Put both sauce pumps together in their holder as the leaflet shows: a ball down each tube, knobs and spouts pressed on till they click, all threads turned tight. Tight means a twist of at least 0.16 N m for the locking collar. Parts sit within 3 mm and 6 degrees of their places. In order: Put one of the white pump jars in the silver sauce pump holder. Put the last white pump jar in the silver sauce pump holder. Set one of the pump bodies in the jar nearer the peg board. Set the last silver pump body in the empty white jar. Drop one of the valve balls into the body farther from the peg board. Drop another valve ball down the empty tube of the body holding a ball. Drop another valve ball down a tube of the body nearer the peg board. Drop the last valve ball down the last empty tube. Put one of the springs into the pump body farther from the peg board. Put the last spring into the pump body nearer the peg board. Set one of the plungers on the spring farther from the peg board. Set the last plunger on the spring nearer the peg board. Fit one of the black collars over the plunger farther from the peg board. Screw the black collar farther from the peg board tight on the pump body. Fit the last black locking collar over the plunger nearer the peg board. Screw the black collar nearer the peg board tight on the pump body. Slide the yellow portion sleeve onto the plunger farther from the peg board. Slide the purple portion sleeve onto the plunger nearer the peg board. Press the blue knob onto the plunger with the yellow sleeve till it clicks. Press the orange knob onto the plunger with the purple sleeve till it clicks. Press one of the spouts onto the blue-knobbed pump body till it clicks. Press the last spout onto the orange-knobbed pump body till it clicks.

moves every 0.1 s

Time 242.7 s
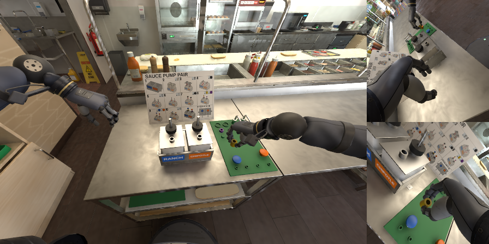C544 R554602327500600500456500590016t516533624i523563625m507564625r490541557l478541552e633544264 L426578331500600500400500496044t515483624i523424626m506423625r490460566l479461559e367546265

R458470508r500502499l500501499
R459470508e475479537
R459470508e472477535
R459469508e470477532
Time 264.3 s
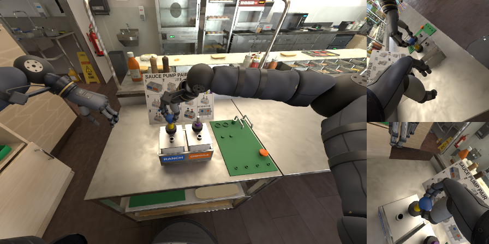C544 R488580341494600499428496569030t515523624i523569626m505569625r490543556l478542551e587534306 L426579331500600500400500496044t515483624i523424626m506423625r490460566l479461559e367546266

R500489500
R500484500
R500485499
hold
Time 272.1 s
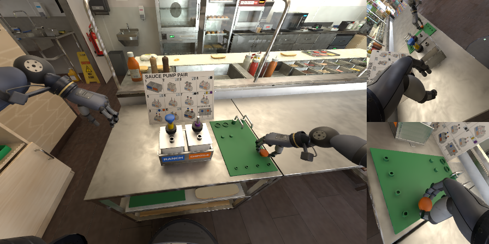C544 R600628330500600500427500569031t515522624i524568625m506569625r490540564l479539558e639554243 L426578331500600500400500496044t515483624i523424626m506423625r490460566l479461559e367546265

R499498500t503535487i498481494m500484494r500500497l501501497
R498490500t503534488r500500497
R494481501m500484494l501500498
R483474503r500500497l500500498
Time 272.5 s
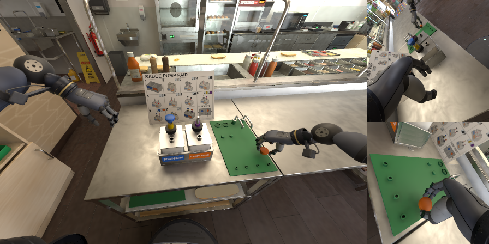C544 R598623330500600500427500569031t515523624i525568625m507569625r490540561l479540555e639553243 L426578331500600500400500496044t515483624i523424626m506423625r490460566l479461559e367546265

R471470505
R462469507r500501497l500500498
R458471507
R457472507t504534488r500501498l500501498
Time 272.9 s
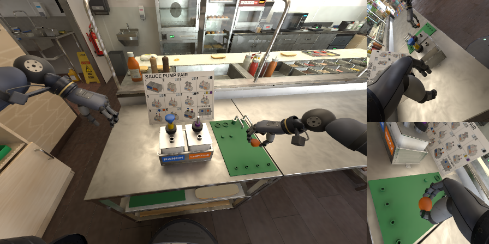C544 R581609333500600500428500569031t514523624i525568625m506569625r490541558l479540553e638551248 L426578331500600500400500496044t515483624i523424626m506423625r490460566l479461559e367546265

R457471507
R457471507
R457472507t505534488r499501499l500501499e489490530
R457471507e487487532
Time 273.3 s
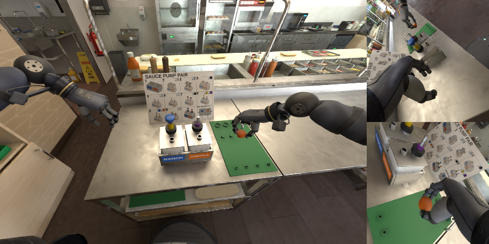C544 R562597336500600500427500569031t515523624i525568625m506569625r490541557l478541551e635549260 L426579331500600500400500496044t515483624i523424626m506423625r490460566l479461559e367546265

R458471507e485486532
R458472507r500502499
R457472507
R457471507
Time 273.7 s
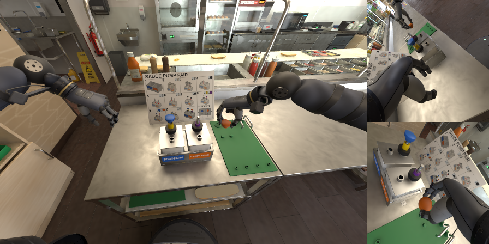C544 R543584339500600499427500569031t515523624i525568625m506569625r490543556l478541551e627542275 L426578331500600500400500496044t515483624i523424626m506423625r490460566l479461559e367546265

R457471507
R458471507e472481530
R458472507e470477527
R460480507
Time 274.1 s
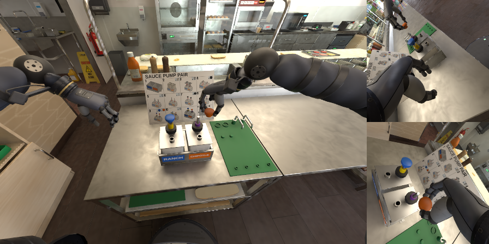C544 R525572343500600499427501569031t515523624i525568625m506569625r490543556l478541551e615534288 L426578331500600500400500496044t515483624i523424626m506423625r490460566l479461559e367546265

R465490506
R479503504
R492512501
R499510500
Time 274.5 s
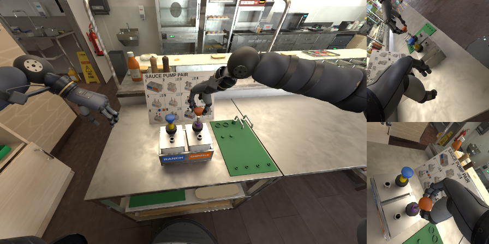C544 R516573344500600499427500569031t515523624i525568625m506569625r490543556l478541551e607532294 L426578331500600500400500496044t515483624i523424626m506423625r490460566l479461559e368546265

hold
hold
hold
R500505500
